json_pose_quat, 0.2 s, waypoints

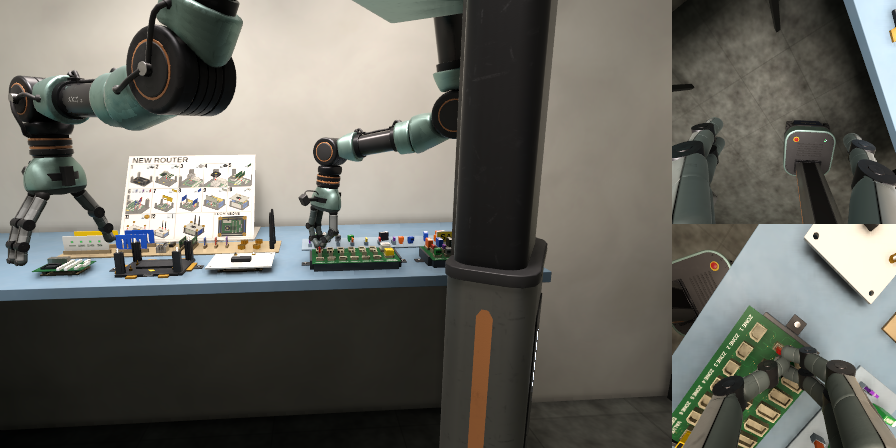R 354 -279 56, 11 5 -99, 95 -28 9, 0, tips 0 -2 143, 12 5 145, -12 4 145. L 545 239 155, 0 0 -100, 0 -100 0, 126, tips 0 75 145, 12 -74 147, -12 -74 147. Base. Camera -186 606 334, 48 -85 -21, -87 -49 -1
{"right": {"position": [0.354, -0.279, 0.056], "rotation": [0.015, 0.798, 0.599, 0.059], "gripper": 0.000, "thumb": [0.000, -0.002, 0.143], "index": [0.012, 0.005, 0.145], "middle": [-0.012, 0.004, 0.145]}, "left": {"position": [0.545, 0.239, 0.155], "rotation": [0.000, -1.000, 0.000, 0.001], "gripper": 0.126, "thumb": [0.000, 0.075, 0.145], "index": [0.012, -0.074, 0.147], "middle": [-0.012, -0.074, 0.147]}, "base": [0.000, 0.000, 0.000]}

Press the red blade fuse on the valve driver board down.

{"right": {"position": [0.349, -0.279, 0.040], "rotation": [0.013, 0.798, 0.600, 0.054], "thumb": [0.000, 0.004, 0.140], "index": [0.012, -0.001, 0.143], "middle": [-0.012, -0.001, 0.143]}, "left": {"position": [0.545, 0.238, 0.155]}}
